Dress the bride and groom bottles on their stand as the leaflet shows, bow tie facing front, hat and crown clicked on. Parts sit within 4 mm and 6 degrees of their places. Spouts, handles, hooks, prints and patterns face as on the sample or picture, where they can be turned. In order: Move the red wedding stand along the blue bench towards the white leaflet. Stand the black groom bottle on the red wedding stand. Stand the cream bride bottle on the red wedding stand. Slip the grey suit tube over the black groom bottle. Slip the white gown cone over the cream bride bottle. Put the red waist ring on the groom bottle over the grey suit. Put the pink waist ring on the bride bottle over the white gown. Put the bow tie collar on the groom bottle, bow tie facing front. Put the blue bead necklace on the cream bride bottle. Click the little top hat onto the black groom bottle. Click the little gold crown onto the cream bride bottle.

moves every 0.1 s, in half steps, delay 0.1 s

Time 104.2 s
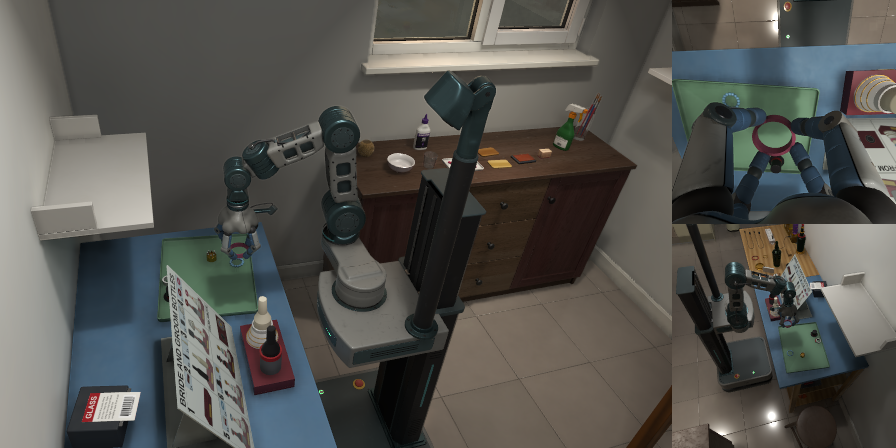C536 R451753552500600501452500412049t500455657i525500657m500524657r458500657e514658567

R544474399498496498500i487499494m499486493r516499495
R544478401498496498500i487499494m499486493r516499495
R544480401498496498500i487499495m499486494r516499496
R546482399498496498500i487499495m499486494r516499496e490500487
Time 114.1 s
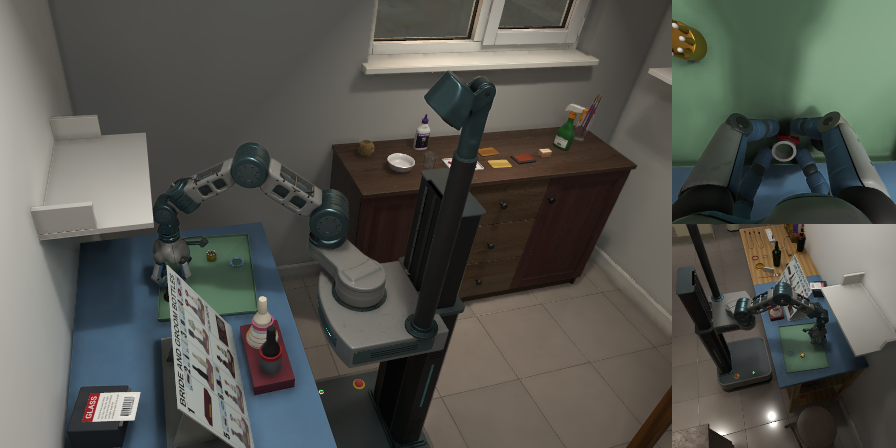C536 R398794563500600500443500418037t500479658i524500658m500536657r465500657e458688563

Rt500506500i495500500
Rt500501500i495500500
Ri494500500
Ri494500500
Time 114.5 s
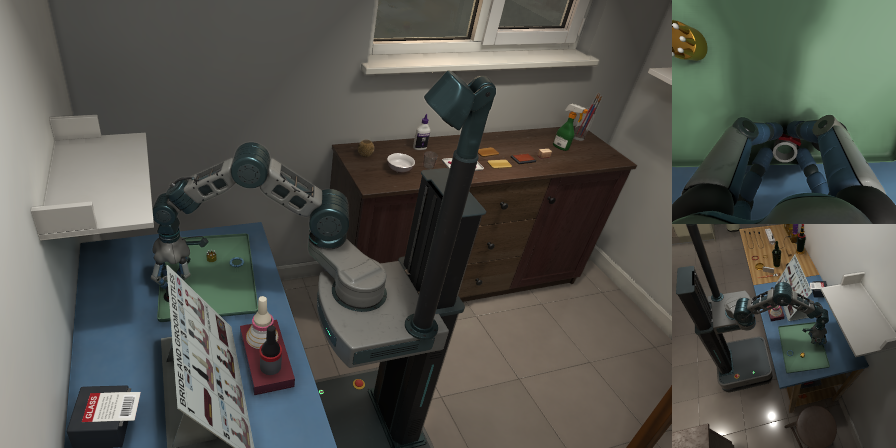C536 R398794563499600500443500418034t500485658i518500658m500537657r464500657e458688563

Ri494500500
Ri494500500
Ri494500500
Ri494500500
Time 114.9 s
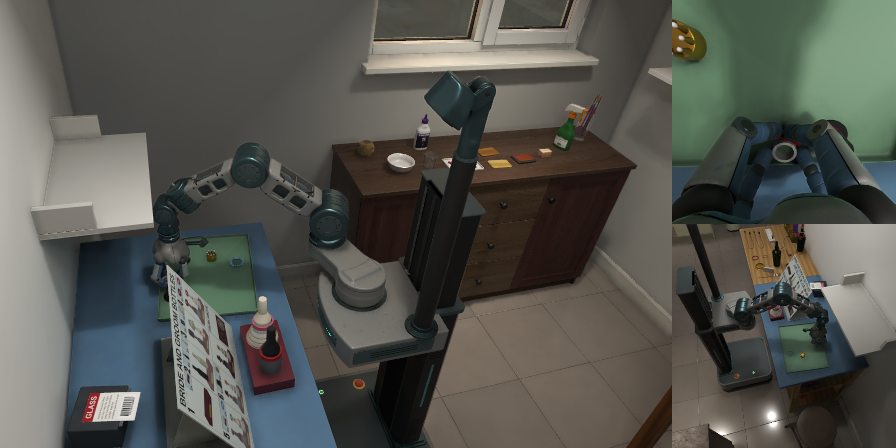C536 R398794563499600500443500418034t500484658i511500658m500537657r464500657e458688563

Rt500503498i496500497m500496499r504500499
Rt500506497i493500495m500491498r509500498
Rt500508496i489500492m500488496r514500496
hold
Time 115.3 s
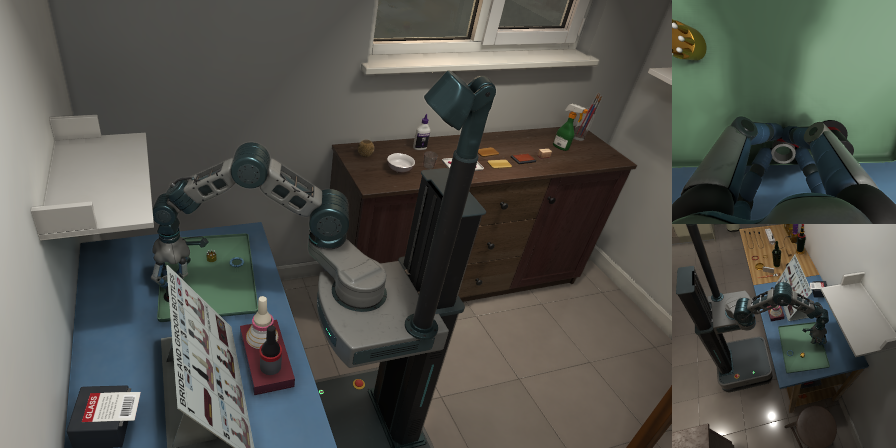C536 R398794563500600500443500418030t500485657i508500657m500534657r464500657e458688563

Rt500504498i494500496m500494498r508500497
hold
hold
R514486504r508500498e513492506
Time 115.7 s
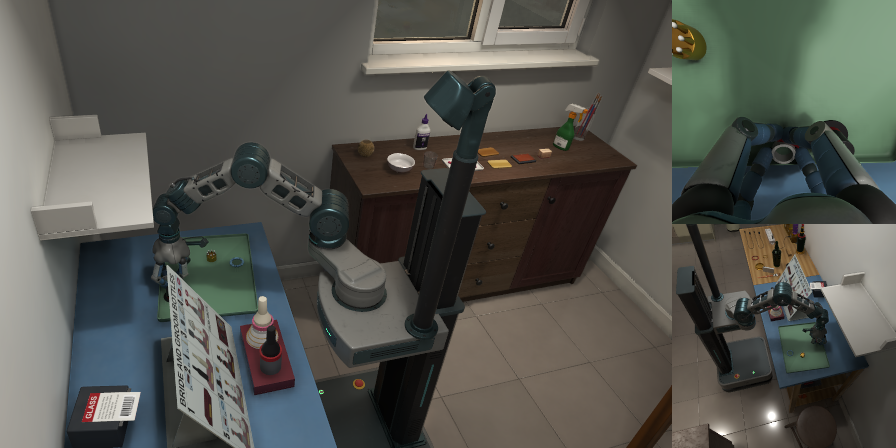C536 R398794563499600500443499418028t500486656i508500656m500534657r465500657e458688563

R529470508500498498500e531478510
R550450504500496500500e549456508
R565436496500494500500e568444506
R575430481500492500500
